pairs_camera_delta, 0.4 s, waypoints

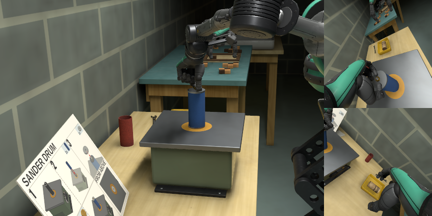R 236 -206 1612, 4 95 30, -100 2 8, 76, tips 15 1 125, 24 92 126, 6 92 125, -10 40 66, -22 39 59. L 107 -54 1322, 4 96 29, 19 27 -94, 11, tips 17 -28 106, 18 -66 107, 6 -43 74, -10 -40 66, -21 -39 59. Base. Camera 633, -4 -95 -30

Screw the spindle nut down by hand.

R: position x=+0 y=+0 z=+1 rotation rx=+0.1 ry=+0.0 rz=+0.0 grip=+1 thumb thumb_x=+0 thumb_y=-1 thumb_z=+0 index index_x=+0 index_y=+0 index_z=+0 middle middle_x=+0 middle_y=+0 middle_z=+0 ring ring_x=+0 ring_y=+0 ring_z=-1 little little_x=+1 little_y=+0 little_z=-1 | L: position x=+2 y=+1 z=-2 rotation rx=-1.2 ry=-35.4 rz=-10.6 grip=+1 index index_x=+0 index_y=+0 index_z=+0 middle middle_x=+0 middle_y=+0 middle_z=+0 ring ring_x=+0 ring_y=+0 ring_z=-1 little little_x=+0 little_y=+0 little_z=+0 | base forward=+0 left=+0 turn_left=+0.0
